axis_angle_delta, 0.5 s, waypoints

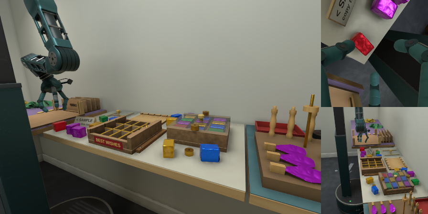R 107 34 123, -19 -37 -91, -96 -10 24, 73, tips 0 -45 152, 39 22 153, -39 22 152. Base. Camera -318 -777 261, 87 44 -21, 44 -90 -4

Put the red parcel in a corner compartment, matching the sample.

position: -0.5 -2.2 -2.6; rotation: -0.21 -0.21 0.96 9.2; gripper: 7.3; thumb: 0.0 0.0 0.0; index: 0.0 0.0 0.0; middle: 0.0 0.0 0.0
base: 0.0 0.0 0.0
